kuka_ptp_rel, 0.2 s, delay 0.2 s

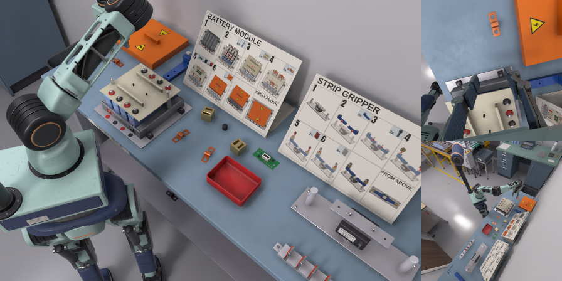R joints -114 -63 -109 88 -61 75 -18, 526 -234 1016, -2 0 -100, 52 -86 -1, 55. Torso joints 447. Base. Camera -651 -237 1914, 58 -17 -80, -30 -96 0

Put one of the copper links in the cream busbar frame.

PTP_REL {A1 -7.25, A2 -4.04, A3 -1.44, A4 -11.03, A5 -0.59, A6 2.49, A7 -3.18}
GRIP(36.4)
